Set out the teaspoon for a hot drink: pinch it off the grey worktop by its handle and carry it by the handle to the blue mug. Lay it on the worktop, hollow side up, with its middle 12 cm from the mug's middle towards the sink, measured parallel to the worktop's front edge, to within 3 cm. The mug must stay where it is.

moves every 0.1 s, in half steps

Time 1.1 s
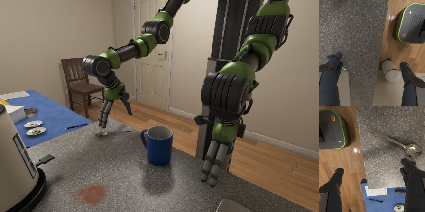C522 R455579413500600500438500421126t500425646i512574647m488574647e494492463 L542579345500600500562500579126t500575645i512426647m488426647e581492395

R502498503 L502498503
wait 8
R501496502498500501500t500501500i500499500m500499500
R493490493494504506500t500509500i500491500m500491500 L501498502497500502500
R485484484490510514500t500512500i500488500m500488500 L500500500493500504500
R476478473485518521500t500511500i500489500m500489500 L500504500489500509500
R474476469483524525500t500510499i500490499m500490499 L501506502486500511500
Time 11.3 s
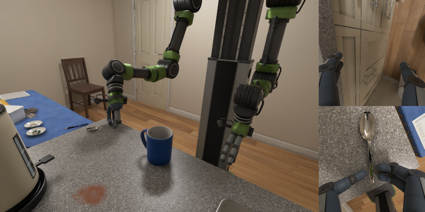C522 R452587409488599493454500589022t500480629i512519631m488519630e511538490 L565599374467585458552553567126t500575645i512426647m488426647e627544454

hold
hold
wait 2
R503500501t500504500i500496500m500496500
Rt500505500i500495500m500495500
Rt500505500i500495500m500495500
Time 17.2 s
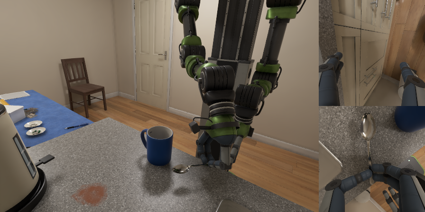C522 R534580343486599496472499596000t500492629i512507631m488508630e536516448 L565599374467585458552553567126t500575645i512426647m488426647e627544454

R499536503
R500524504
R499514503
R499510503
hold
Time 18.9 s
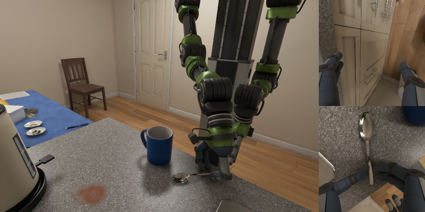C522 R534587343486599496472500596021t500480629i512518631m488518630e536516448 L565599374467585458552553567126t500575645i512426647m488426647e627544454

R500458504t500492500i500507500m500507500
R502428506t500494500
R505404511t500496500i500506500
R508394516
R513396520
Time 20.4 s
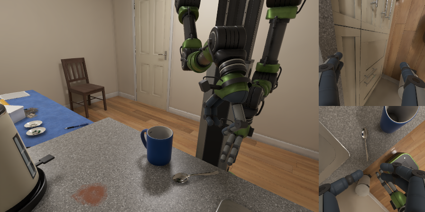C522 R539555349486599496472500596034t500474630i512525631m488525630e538520452 L565599374467585458552553567126t500575645i512426647m488426647e627544454

hold
hold
hold
hold
hold
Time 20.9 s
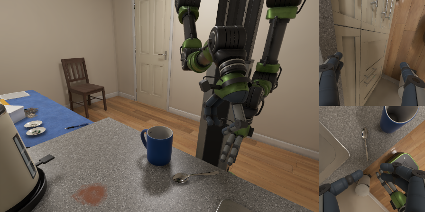C522 R539554349486599496472500596034t500474630i512525631m488525630e538520452 L565599374467585458552553567126t500575645i512426647m488426647e627544454

done
